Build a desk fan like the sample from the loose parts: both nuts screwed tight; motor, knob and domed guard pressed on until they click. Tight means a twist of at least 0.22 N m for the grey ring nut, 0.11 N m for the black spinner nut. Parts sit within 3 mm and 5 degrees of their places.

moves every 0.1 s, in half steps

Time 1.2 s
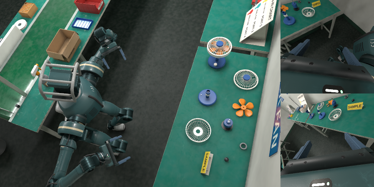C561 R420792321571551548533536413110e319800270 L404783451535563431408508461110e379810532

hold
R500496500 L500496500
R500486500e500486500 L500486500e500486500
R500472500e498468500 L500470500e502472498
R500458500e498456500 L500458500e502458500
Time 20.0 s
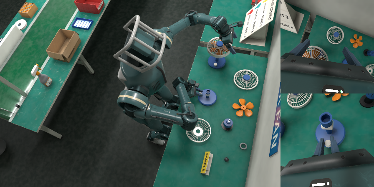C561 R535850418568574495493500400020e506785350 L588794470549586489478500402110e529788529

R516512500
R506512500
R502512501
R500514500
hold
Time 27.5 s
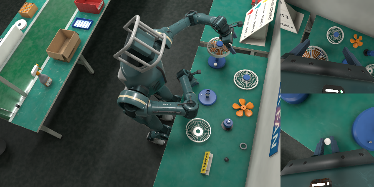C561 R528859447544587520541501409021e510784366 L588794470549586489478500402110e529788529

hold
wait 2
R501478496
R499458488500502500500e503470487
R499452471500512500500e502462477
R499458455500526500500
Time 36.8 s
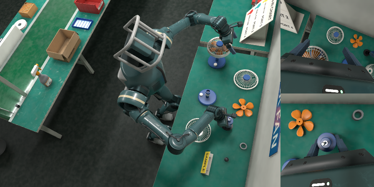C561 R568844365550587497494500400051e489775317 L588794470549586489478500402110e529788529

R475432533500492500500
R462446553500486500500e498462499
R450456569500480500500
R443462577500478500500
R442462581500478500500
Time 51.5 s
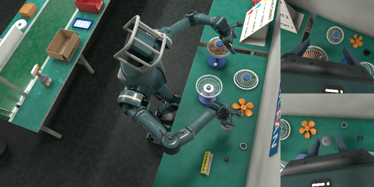C561 R569821355549587496491500400055e483756314 L588794470549586489478500402110e529789529

R525570429500538498500
R525570429498538499504
R526574431498538499500
R526574433500538498503
R528572441500532498500
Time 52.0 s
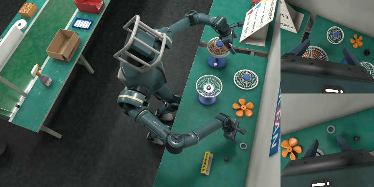C561 R576840337545587478457500410062e488766316 L588794470549586489478500402110e529788529

R529568451498524499500
R525558467498512499500
R518540483
R511520493
R504506499
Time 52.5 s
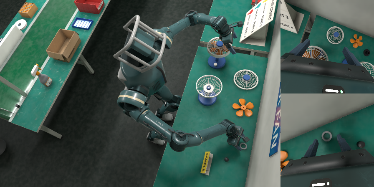C561 R581851331544586474450499413062e492774321 L588794470549586489478500402110e529788529

hold
hold
hold
R512516497
R523534492502502500500
R523542492
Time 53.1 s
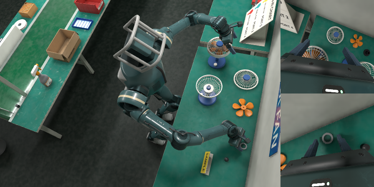C561 R583855330544586474450500413062e494777323 L588794470549586489478500402110e529788529

R518532491
R511518493
hold
R500500500
R500500502500500498465
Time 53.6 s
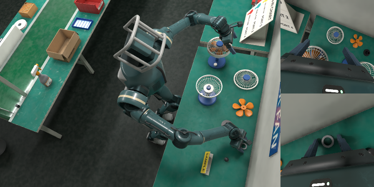C561 R586859329544586475450500413062e495781326 L588794470549586489478500402110e529788529

R500500500
hold
hold
hold
hold
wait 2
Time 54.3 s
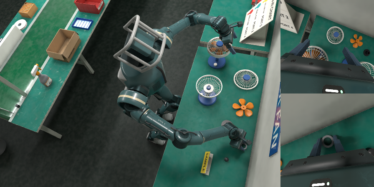C561 R586859329545586474450500414038e495781325 L588794470549586489478500402110e529788529

R499478502
R496454507500498500500e497464488
R490432525500490500500
R480422542500482502500
R474418558500478502500
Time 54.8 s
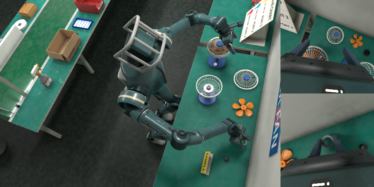C561 R584847334546586477456500410038e493772321 L588794470549586489478500402110e529789529

R469418566500476500500
R468420570500476500500
R468420570500474502500
R469420572500474502500
R468422574500474500500e487450499
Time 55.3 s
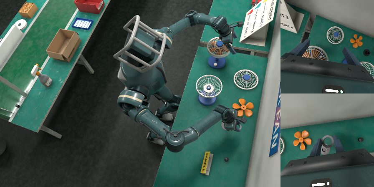C561 R575825352550586488477500403038e487759317 L588794470549586489478500402110e529789529

R466426577500474500500
R463432580500474502500
R462438584500474502500
R460444587500476500500
R457452591500476500500
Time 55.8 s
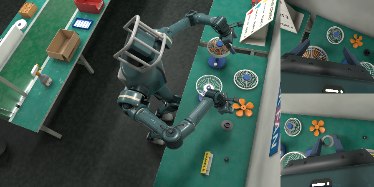C561 R565807373551586500500500400038e486749319 L588794470549586489478500402110e529788529

R455462596500474500500
R453476599502474500500
R454488601502474501500e519480532
R454496601500474502500
R453504599500476500500
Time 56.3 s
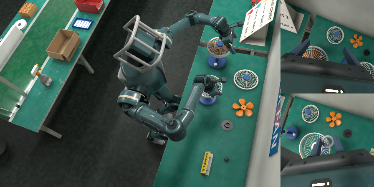C561 R553801399549586512524500403038e490743327 L588794470549586489478500402110e529789529

R456514588500478500500
R465524573500482500500
R480532544502490500500
R490534519
R497522505
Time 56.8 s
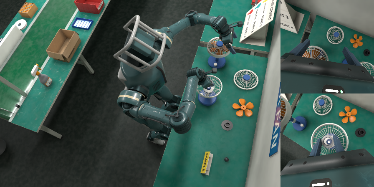C561 R545808415548586519536501407038e496745334 L588794470549586489478500402110e529789529

hold
hold
hold
hold
R498522499498500500500
R495542497
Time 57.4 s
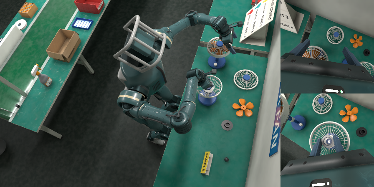C561 R544811415548586518536500407038e497746335 L588794470549586489478500402110e529789529

R496548499
R498540500e507514502
R500530500
R500518500
R500514498
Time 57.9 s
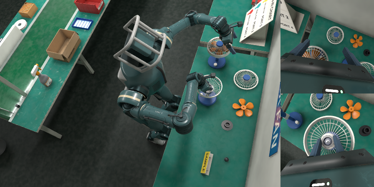C561 R544820415548586518536500407038e499750335 L588794470549586489478500402110e529789529

R500512500
R500508500
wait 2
R500504500
R500502500500500502515
R500502500500500502514
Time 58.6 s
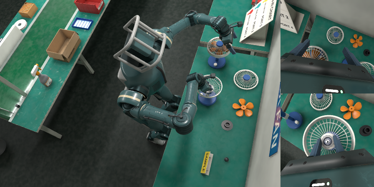C561 R544820415547586519536501407040e499751335 L588794470549586489478500402110e529789529

hold
R500498500
R500498500498500500500
R500500498497500505500
R500500498495500512500
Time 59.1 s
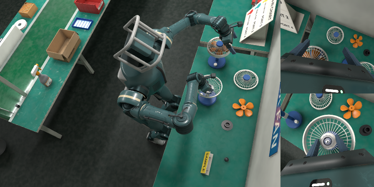C561 R544820415546587518536500407052e499751336 L588794470549586489478500402110e529789529

R500500498492500518500
R498502500489500523500
R498504500489500528500
R498502499489500530500
R498502499489500530500
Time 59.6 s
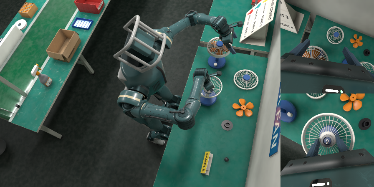C561 R544821415528595510536499407052e502751341 L588794470549586489478500402110e529789529

R496502499489500530500
R496502499489498528500
R496502499490500525500
R498502499492500518500
R500502500497500511500
